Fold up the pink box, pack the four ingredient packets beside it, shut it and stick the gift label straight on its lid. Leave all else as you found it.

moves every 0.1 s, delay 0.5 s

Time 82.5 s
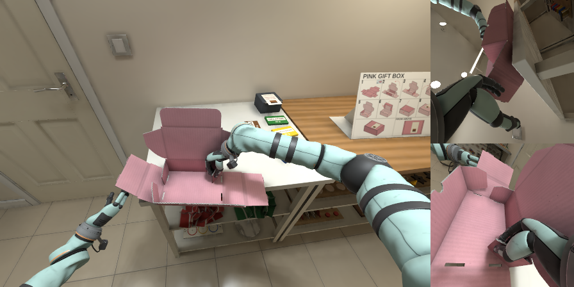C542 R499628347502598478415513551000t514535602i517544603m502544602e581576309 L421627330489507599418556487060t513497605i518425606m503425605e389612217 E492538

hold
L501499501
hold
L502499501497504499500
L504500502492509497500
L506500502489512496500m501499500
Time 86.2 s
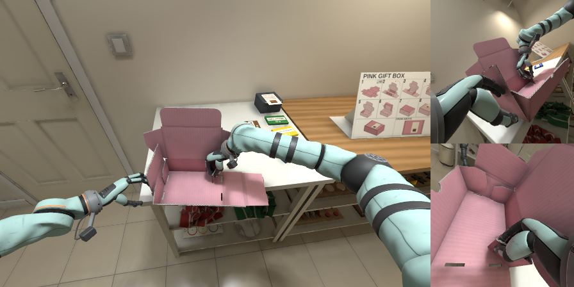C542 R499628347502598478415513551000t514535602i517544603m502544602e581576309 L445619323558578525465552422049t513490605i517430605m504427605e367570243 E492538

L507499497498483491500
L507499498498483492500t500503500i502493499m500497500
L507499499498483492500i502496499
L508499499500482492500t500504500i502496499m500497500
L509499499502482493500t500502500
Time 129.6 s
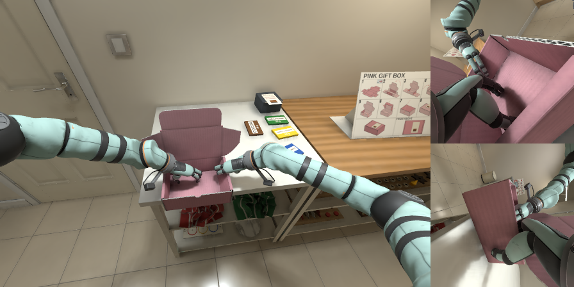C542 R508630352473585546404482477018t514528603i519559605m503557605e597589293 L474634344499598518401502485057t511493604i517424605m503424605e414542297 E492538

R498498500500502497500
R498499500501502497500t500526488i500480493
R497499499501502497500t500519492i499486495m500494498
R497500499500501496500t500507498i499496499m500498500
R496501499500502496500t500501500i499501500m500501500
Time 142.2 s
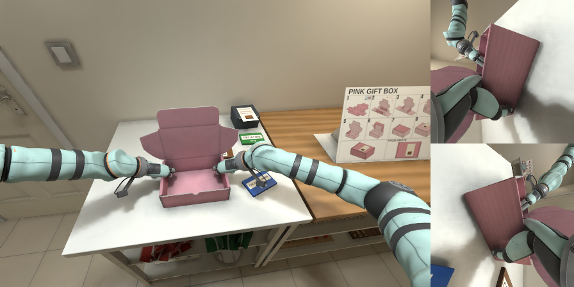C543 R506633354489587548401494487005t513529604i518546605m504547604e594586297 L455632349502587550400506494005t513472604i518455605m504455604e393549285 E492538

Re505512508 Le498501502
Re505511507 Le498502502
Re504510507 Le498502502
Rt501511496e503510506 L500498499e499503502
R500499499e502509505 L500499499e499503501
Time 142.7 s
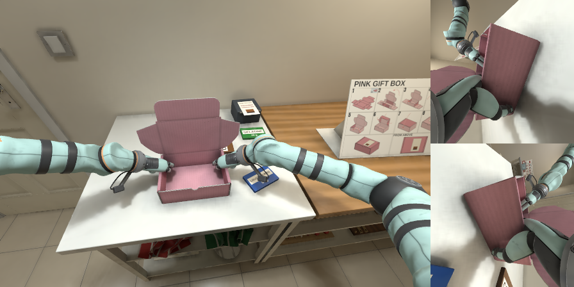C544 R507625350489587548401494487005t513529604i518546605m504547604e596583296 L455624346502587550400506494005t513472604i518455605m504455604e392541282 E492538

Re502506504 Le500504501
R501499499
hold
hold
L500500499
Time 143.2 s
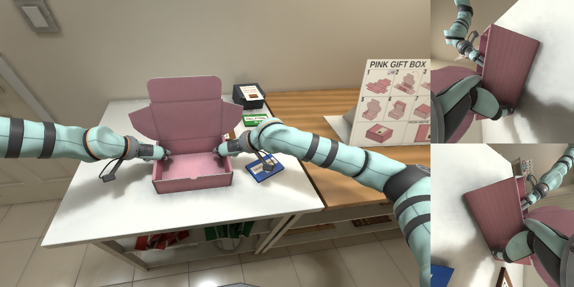C547 R508613344489587548401494487005t514529604i518546605m504547604e600576294 L456612340502586550400506494005t513472604i518455605m504455604e392529277 E492538

hold
hold
Rt501506498i500495498m500498499
Rt500501500i500499500m500499500
Rt500499500i500501500m500501500
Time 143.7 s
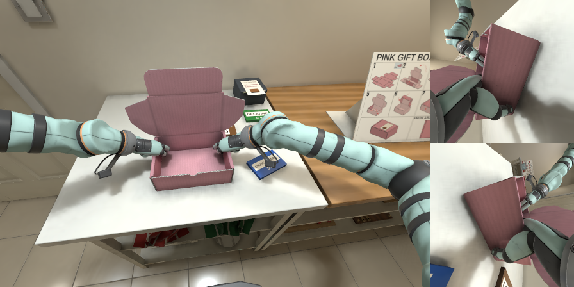C547 R508611343489587548401494487005t514529604i518546605m504547604e600574293 L456610339502586550400506494005t513472604i518455605m504455604e392527276 E492538

Rt500498500i500502500m500502500
Rt500498500i500502500m500503500
Rt500497500i500503500m500503500
Rt500494500i500508500m500507500
Rt499495500i500508500m500507500
Rm499505500
hold
R500493499501498500500t500496500i500504500m499504500
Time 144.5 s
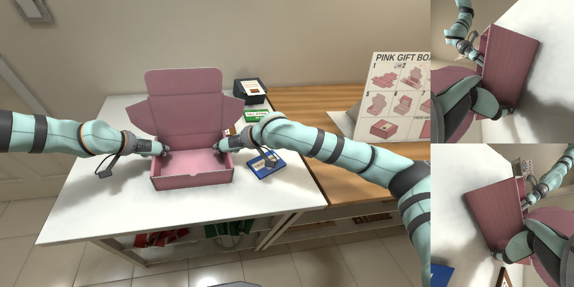C547 R508611343489587548401494488011t514526604i518549605m504551605e600574293 L456610339502587550400506494005t513472604i518455605m504455604e392527276 E492538

R500479499501496501500
R500464499501496501500t500496500i500504500m500505500
R501454499t500496500i500504500m500504500
R504459497499502501500t500496500i500505500m500504500
R511475496496509502500t500495500i500505500m500504500
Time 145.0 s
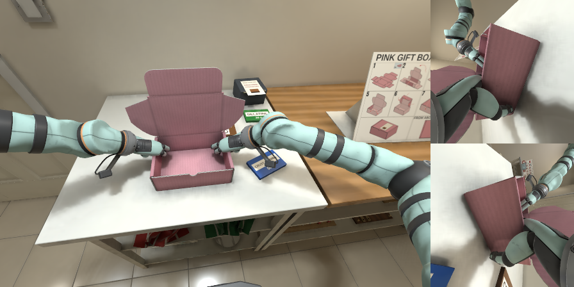C547 R508610343488587549401494486024t513521604i518557605m503557605e600574293 L456610339502587550400506494005t513472604i518455605m504455604e392527276 E492538

R515489495493514502500t500496500m500504500
R516496495492516502500t500495500i500504500m500504500
R514499496492517502500t500496500i500504500m500504500
R511499496492517503500t500495500i500505500m500504500
R510498497492517503500m500504500
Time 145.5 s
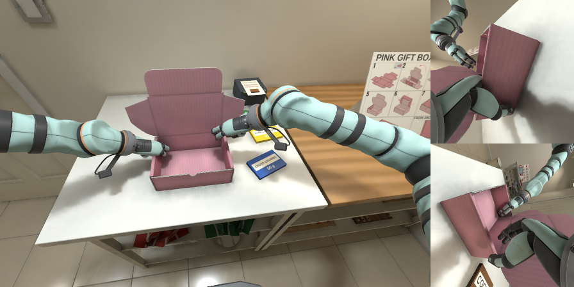C547 R511592343488587548401492489036t513515604i518564605m503564605e604562294 L456610339502587550400506494005t513472604i518455605m504455604e392527276 E492538

R508499497492517502500t500495500i500504500m500504500
R508500498493517502500i500503500m500504500
R508500498493517503500t500495500i500505500m500505500
R508501497492517503500
R510503497492517502500t500495500i500505500m500505500
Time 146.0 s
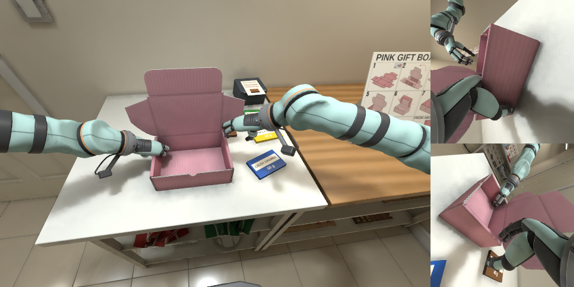C547 R518591340497593536403488523048t513509604i518570605m503570605e608559291 L456610339502587550400506494005t513472604i518455605m504455604e392527276 E492538

R512505497492517502500
R514508496492517503500t500495500i500505500m500505500
R518511494492517503500
R522514493492517502500t500495500i500505500m500505500
R527518492492517502500
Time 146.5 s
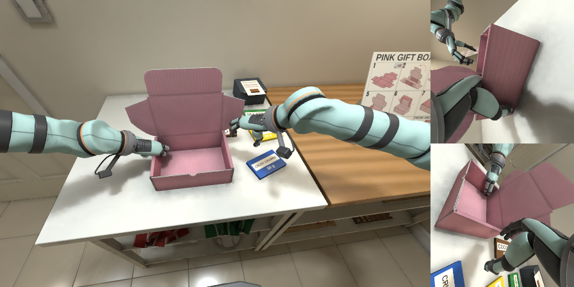C547 R523593339502598522417489554060t513503604i518576605m503576605e610557289 L456610339502587550400506494005t513472604i518455605m504455604e392527276 E492538

R533522490492517502500t500495500i500505500m500505500
R529519491494514502500
R515509495
hold
R499499499
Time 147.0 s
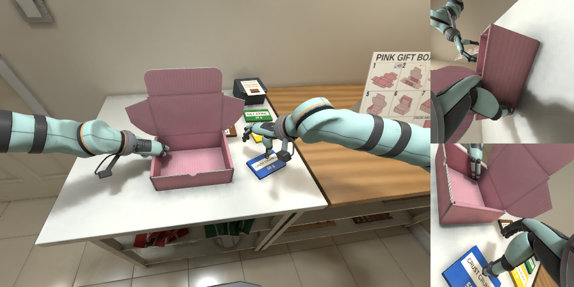C547 R534600336501600506440496580073t513496604i518583605m503582605e616556283 L456610339502587550400506494005t513472604i518455605m504455604e392527276 E492538

hold
R500503499
R500512499
R499517499
R499516500
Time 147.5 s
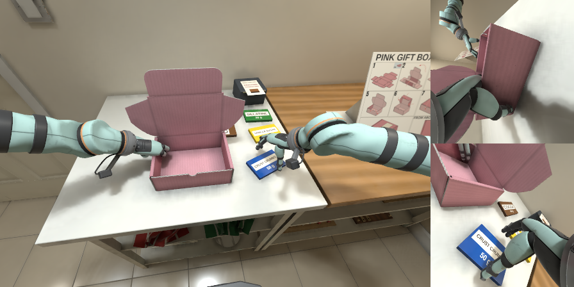C547 R542606334500600501450499587080t512493604i518586605m503586605e619555278 L456610339502587550400506494005t513472604i518455605m504455604e392527276 E492538

R500511500
R500504499
hold
hold
Rt500505500i500494500m500493501
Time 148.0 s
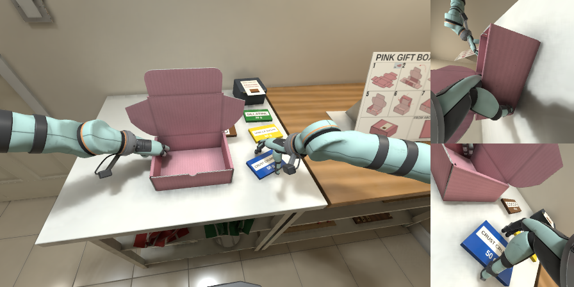C547 R542613334500600500450499586080t512493604i518586605m503586605e619559278 L456610339502587550400506494005t513472604i518455605m504455604e392527276 E492538

Rt500511500i500489500m500488501
Rt500507502i499496501m500496501
Rt501515501i499493501m500493500
R500501499t501522500i499487501m501492500
Ri500487501
R497492499500502500500
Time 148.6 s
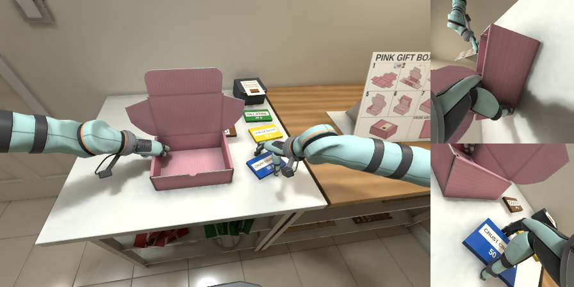C547 R542614334500600501450499586073t512496605i518580605m503584605e619560278 L456610339502587550400506494005t513472604i518455605m504455604e392528276 E492538

R492474498500504500500t501521499i500488500m500494500
R484458498500508500500m500493500 Lt501488496m499502499
R475455496500513500500t501520500
R467460495500515500500
R461467494500514500500
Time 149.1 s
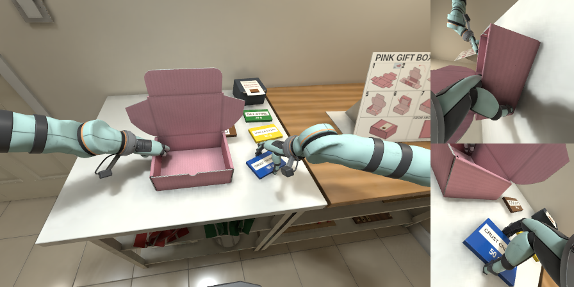C547 R542612334500600501451500587065t513501605i518578606m504579605e618560279 L456610339502587550400506494005t513472604i518455605m504455604e392528276 E492538

R457477494500512500500
R452488495500509500500
R450496495500506500500
R449498496500504500500
R449498496500504500500
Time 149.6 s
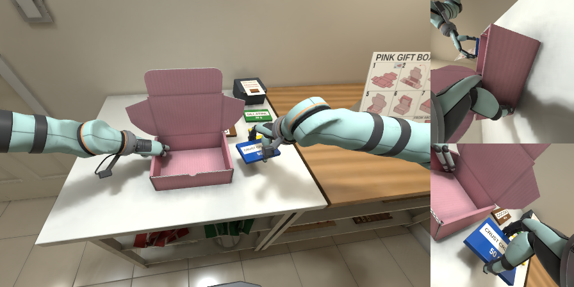C547 R527592332500600500471500596065t513501605i518578606m504579605e607553292 L456610339502587550400506494005t513472604i518455605m503454604e392527276 E492538

R449498496501503501500
R455505496501502501500
R466519497500502501500
R479533498
R492543499e491537498
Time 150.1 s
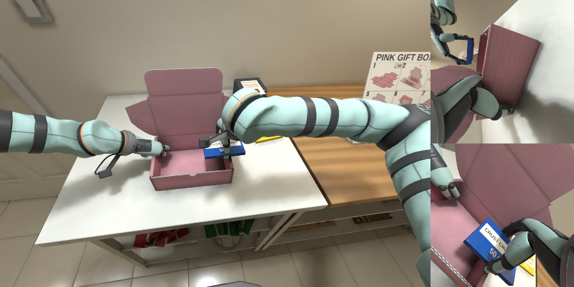C547 R500590330500600500483500599065t513501605i518578606m504579605e579550309 L456610339502587550400506494005t513472604i518455605m503454604e392527276 E492538

R499542499
R502532500
R502518499
R501508498
R501501499
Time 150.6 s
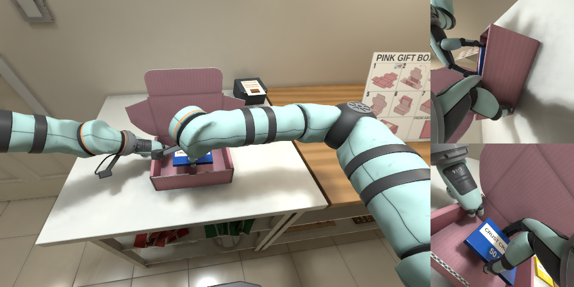C547 R484602329500600500486500599065t513501605i518578606m504579605e562559312 L457610339502587550400506494005t513472604i518455605m503454604e393527276 E492538

hold
hold
Rt500511500i500493500m500496500
Rt500501500i500499500m500499500
Rt500499500i500501500m500501500
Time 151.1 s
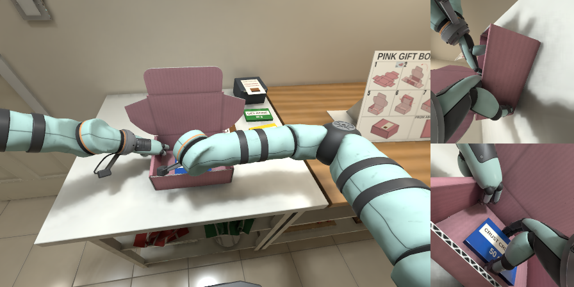C547 R484612329499600501486499599065t513501605i518578606m503579605e562566310 L456610338502587550400506494005t513472604i518455605m503454604e392527276 E492538

Rt500499500i500502500m500502500
Rt500499500i500502500m500503500
Rt500498500i500503500m500504500
Rm500505500
Rm500505501
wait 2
R501489499m500504500
R501468499
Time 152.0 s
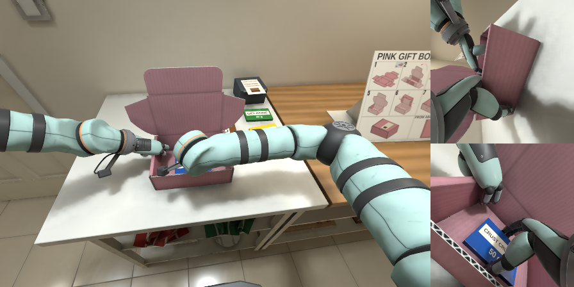C548 R484612329499600501486499599072t513497605i518582605m503581605e562566310 L456610338502587550400506494005t513472604i518455605m503454604e392527276 E492538

R504452500t500499500i500502500
R510449499t500498500
R523459499t500498500i500502500m500499500
R540478501t500498500m500499500
R551492502 Lt500488496m501502499
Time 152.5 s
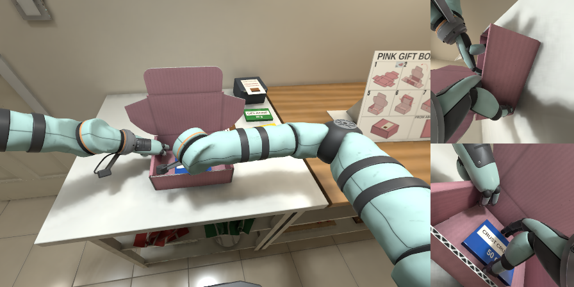C548 R484606329499600501486499599075t513496605i518583605m503586605e562562311 L457610338502587550400506494005t513472604i518455605m503454604e392527275 E492538

R555498503
R556500504
R555502506
R551505511500500499500e544508472
R545511520500499499500
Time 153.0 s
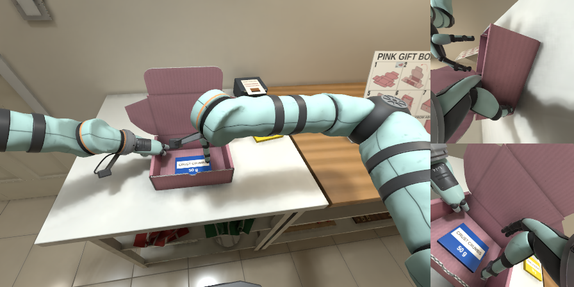C548 R499589330499600501486499599079t512494604i518585605m503586605e578550309 L457610338502587550400506494005t513472604i518455605m503454604e392527276 E492538

R538516530500497499500
R530518538500495499500
R525517543500494500500
R523516545501494500500
R525515544501494500500
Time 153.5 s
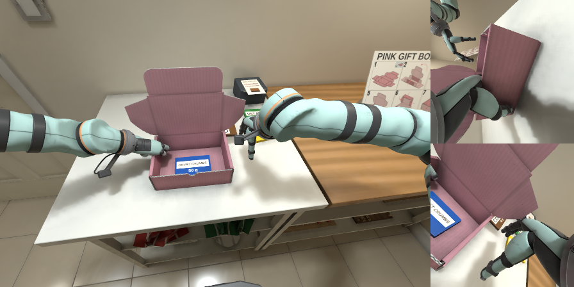C547 R527592336499600501485499599079t512494604i518585605m503586605e604553295 L456610339502587550400506494005t513472604i518455605m504454604e392527276 E492538

R527513543501494500500
R522510534501496500500
R510504517
hold
hold
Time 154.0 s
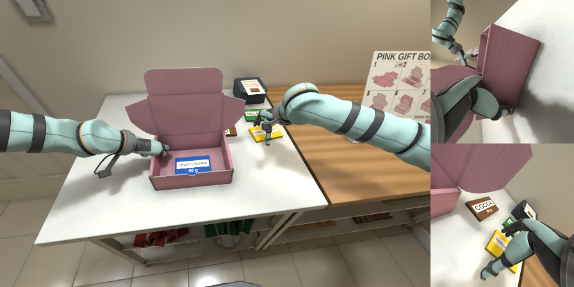C547 R542602359500600499474500597079t512494604i518585605m503585605e608559291 L456610338502587550400506494005t513472604i518455605m504454604e392527276 E492538

hold
hold
hold
R499498499
hold
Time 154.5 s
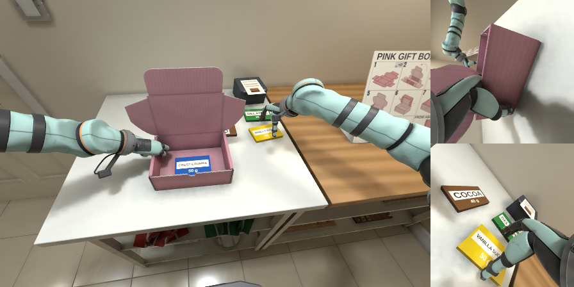C547 R548605369500600500471500596079t512494604i518585605m503585605e606562292 L456610338502586550400506494005t513472604i518455605m504454604e392527276 E492538

R499498500
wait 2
R500508498
R500517498
R500517499
R500513499
R500508499
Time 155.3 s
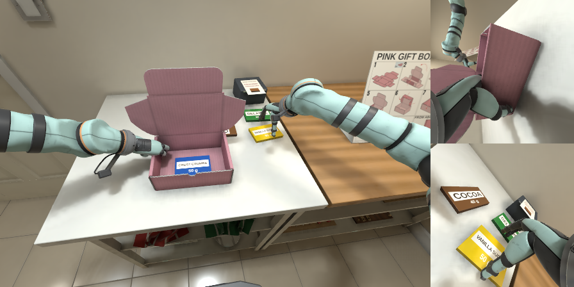C547 R548605369500600500471500596079t512494604i518585605m503585605e606562292 L456610338502587550400506494005t513472604i518455605m504454604e392527276 E492538

R500502499
hold
Rt500502500i500498500m500496500
Rt500508500i500492500m500491500
Rt500507501i500494501m500499501
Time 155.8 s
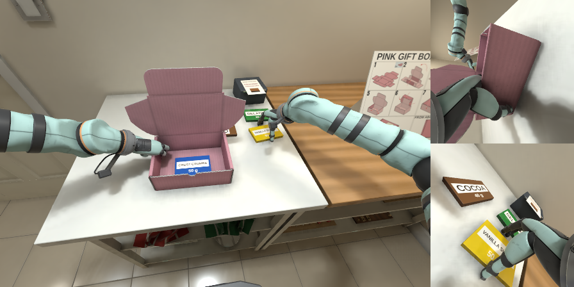C547 R548613369500600500471500596079t512494604i518585605m503585605e605566291 L456610338502587550400506494005t513472604i518455605m504454604e392527276 E492538

Rt500509501m500496501
Rt501517501i499491501m500493501
Rt501521500i499487501m500491500
R499498497i499486501m500491500
R493483490500501500500
R486467482500502500500i500487500 Lt501489496
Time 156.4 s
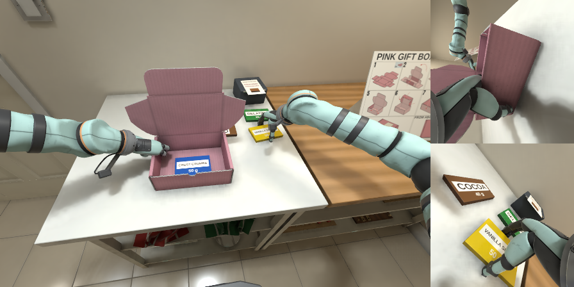C547 R548613369500600501471499596070t513498605i518580606m504582605e605566292 L456610339502587550400506494005t513472604i518455605m504454604e392527276 E492538

R480466470500503500500
R475472460500505500500
R476476455499506500500
R477477453499506500500
R478477454499506500500
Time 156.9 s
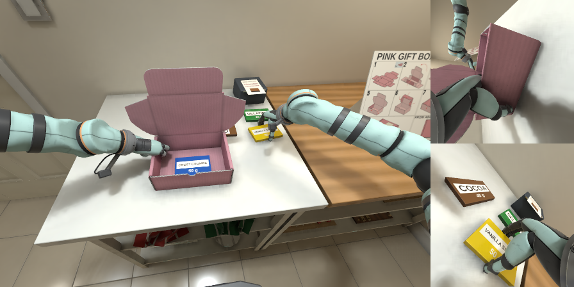C548 R546608366500600501472499596065t513501605i517579606m503579605e606562291 L456610338502587550400506494005t513472604i518455605m504454604e392527275 E492538

R475478456499506500500
R465483465499504500500
R454489476499502500500
R448493485
R446496491
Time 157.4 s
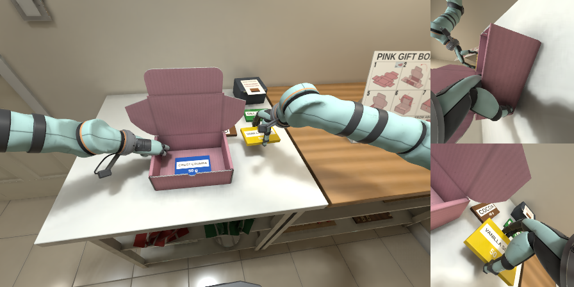C547 R534595345500600501482499598065t513501605i518578606m504579605e607555292 L456610338502587550400506494005t513473604i518455605m504454604e392527276 E492538

R446498494
R446499495
R449504495
R455512496
R473529498
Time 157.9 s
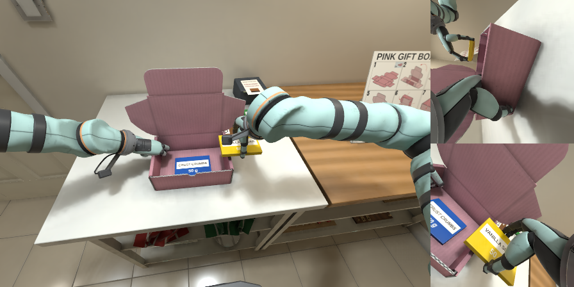C547 R511589331500600500487500599065t513501605i518578606m504579605e586551306 L456610338502587550400506494005t513472604i518455605m504454604e392527276 E492538

R491543499
R500539499
R502527500
R502514499
hold
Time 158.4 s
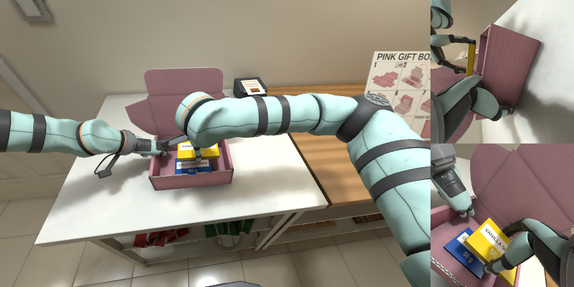C547 R484594329500600500487500599065t513501605i518578606m504579605e562554312 L457610338502586550400506494005t513472604i518455605m504454604e393527276 E492538

hold
R501499499500501500500
hold
hold
Rt500514500i500490501m500495500
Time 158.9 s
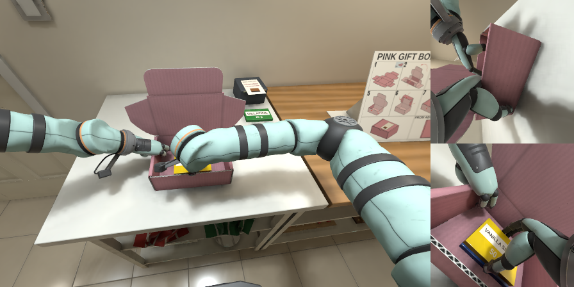C547 R483609329500600500487500599065t513501605i518578606m504579605e562563311 L456610338502586550400506494005t513473604i518455605m504454604e392527276 E492538

Rt500505500i500497500m500498500
Rt500499500i500501500m500501500
Rt500499500i500501500m500501500
Rt500498500i500502500m500502500
Rt500498500i500502500m500503500
Ri500502500
Rm500503500
Rt500498500i500502500 Lt502489497i499509496
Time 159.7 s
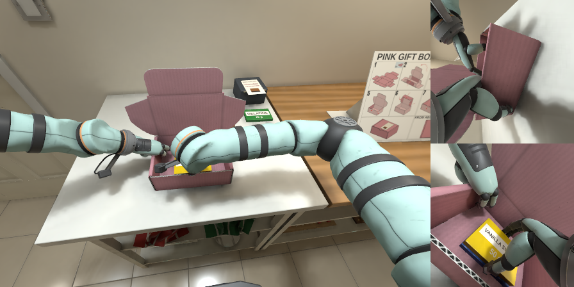C547 R483609329500600500488500599071t513498605i518582606m504582605e562563311 L457610338502586550400506494005t513473604i518455605m504454604e392527276 E492538

Rt500498500
R500495499t500497500i499502500m500501500
R501476499m500501500
R503457499500499500500t500498500
R510454497500497500500m500501500e511476502
R520460496500493500500
R534474496500488500500
R545486497500484499500
R549494499500482499500
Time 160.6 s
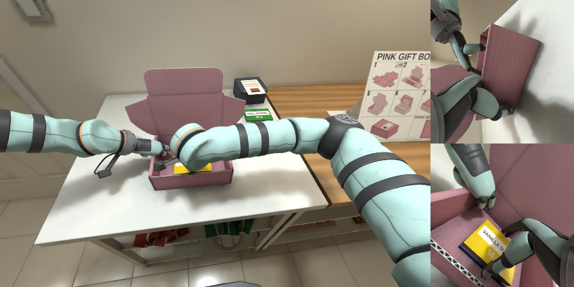C547 R484603329500600500487499599078t512494605i518585606m504585605e562557312 L457610338502587550400506494005t513473604i517455604m504454604e392527276 E492538

R548498501500482500500
R546500504500482499500
R545501507501482499500
R542504509501482499500
R539505512501482499500e532507470
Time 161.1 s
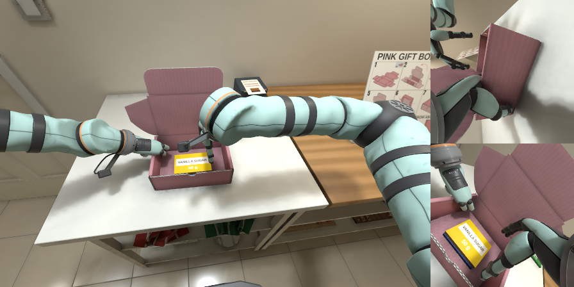C548 R500588328500600501467499595079t512493604i517585606m504585605e586553306 L456610338502586550400506494005t513473604i517455604m504454604e392527276 E492538

R536507516501482500500
R532509518502483500500
R527510522503483499500
R521511525503482499500
R512512527503482499500
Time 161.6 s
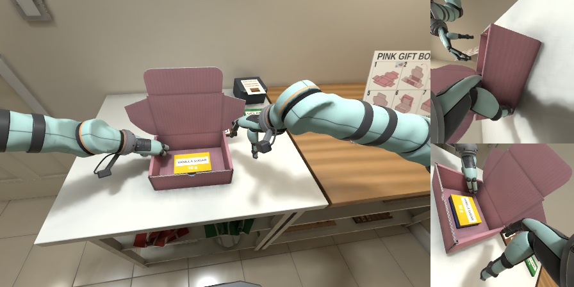C547 R524589332500600502437498578079t512493604i517585606m504585605e610557289 L456610338502586550400506494005t513473604i517456604m504455604e392527276 E492538

R504512529504482498500
R495511532505483498500
R486510532505483498500
R477510531505482498500
R470508530506482498500
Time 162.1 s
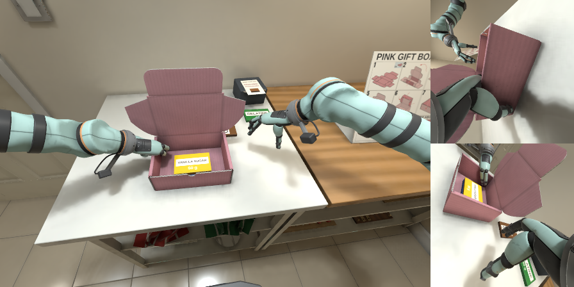C547 R539595344499600505415496552079t512493604i517585606m504585605e614562284 L456610339502586550400506494005t513473604i517456604m504455604e392527276 E492538

R464506529506483497500
R460505528505483497500
R457503526505483497500
R458502523505484497500
R473500512504490498500
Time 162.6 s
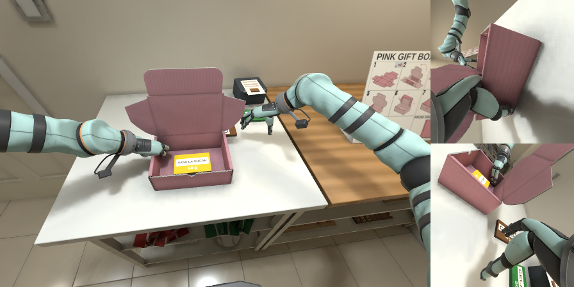C547 R532602362498599512402495521079t512493604i517585606m504585605e596570298 L456610338502586550400506494005t513473604i517456604m504455604e392527276 E492538

R490498502
hold
hold
Lt500488497i500508497
hold
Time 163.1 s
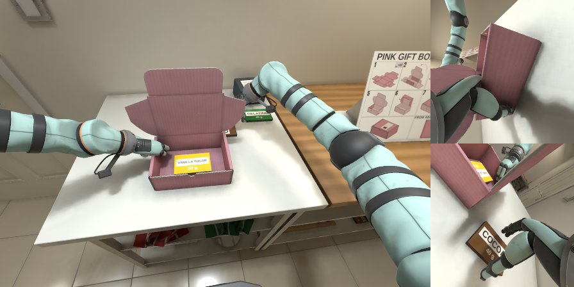C547 R511605377497598518401498489079t512493604i517585606m504585605e567567309 L457610338502586550400506494005t513473604i517455604m504455604e392527275 E492538

R501498498
hold
hold
hold
R501507499
R501516499
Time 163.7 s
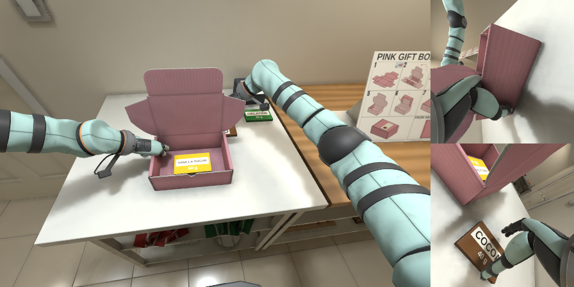C547 R511605377497598520401499489079t512493604i517585606m504585605e567567309 L456610338502586550400506494005t513472605i518455605m504454604e392527276 E492538

R500518499
R500514499
R501507498
hold
hold
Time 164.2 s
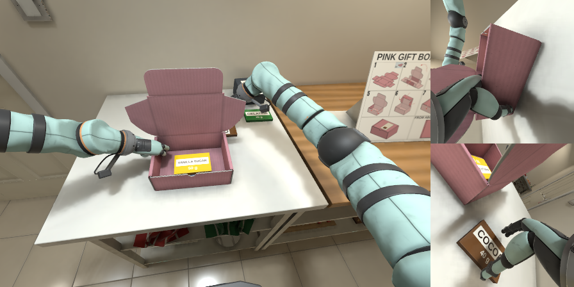C547 R511609377497598520401499489079t512493604i517585606m504585605e567569309 L456610338502586550400506494005t513473605i518455605m504454604e392527276 E492538

Rt500503500i501499500m500497500
Rt500509500i501493500m500492500
Rt500511500i501489500m500489500
Rt500507501i500496501m500498500
Rt500514501i500492501m500497500
Rt501522500i500489501m500494499
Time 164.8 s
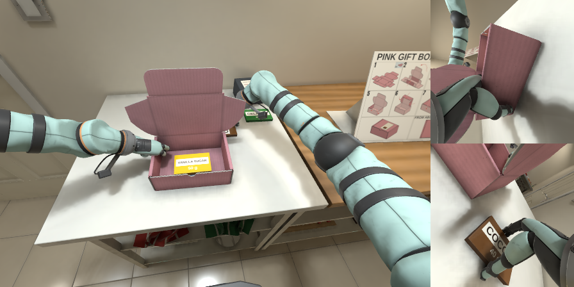C547 R511613377497598520401499489079t512494604i517585606m504585605e566571308 L456610338502586550400506494005t513473605i518455605m504454604e392527276 E492538

R501497499500501499500t501520500i500488501m500493500
R508484495500505499500t501520500i500487501m500492500 Lt502488496
R518472491500509500500t501520499m500491500
R528475485500513500500
R534484479500517500500i499487500
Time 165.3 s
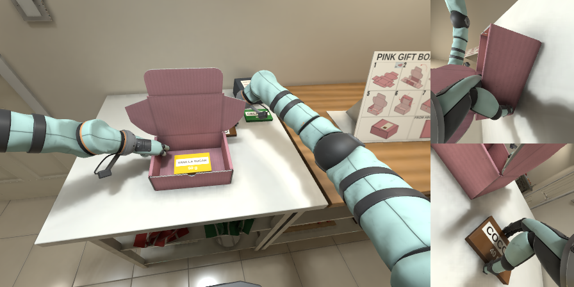C547 R511613377497598520401499489065t512502605i518580606m504580605e566571308 L456610338502586550400506494005t513473605i518455605m504454604e392527276 E492538

R534488475499519501500
R533488473499519501500
R532487470499519500500
R529486466499519500500
R522485463499519501500
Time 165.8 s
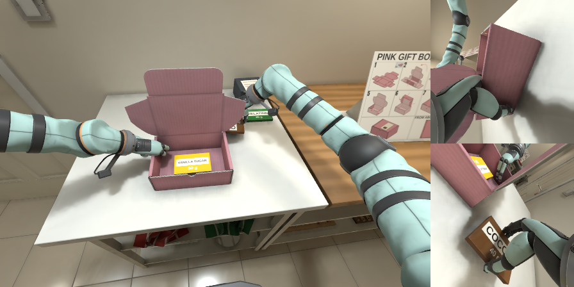C547 R522604372502598520400500509064t513502605i518579606m504579605e585570303 L456610338502586550400506494005t513473605i518455605m504454604e392527275 E492538

R515484461499519501500
R504484460499519500500
R491485461499518500500
R476486465499519500500
R465488470499519500500
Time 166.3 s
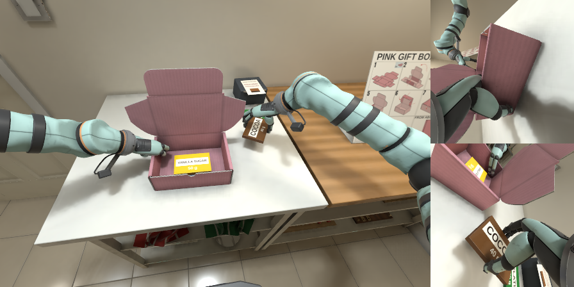C547 R538597355508598518410499544064t513502605i517578606m503579605e609564289 L456610338502586550400506494005t513473605i518455605m504454604e392527276 E492538

R456491477500519500500
R451493483500519500500
R449494487499519500500
R449496490499519500500
R449497493500519501500
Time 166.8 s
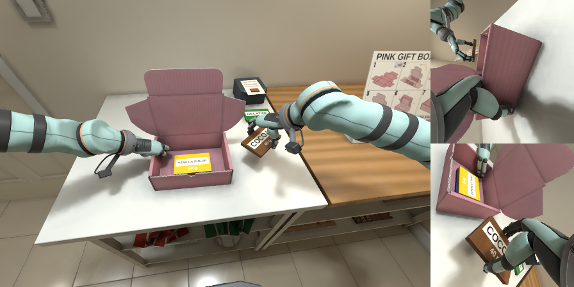C547 R530590336514598514432499573064t513502605i517578606m503579605e610557289 L456610339502586550400506494005t513472605i518455605m504454604e392527276 E492538

R450498495500519501500
R450500497500519500500
R454505498500518500500e439491507
R469522498501512501500e459512502
R485539499501506501500
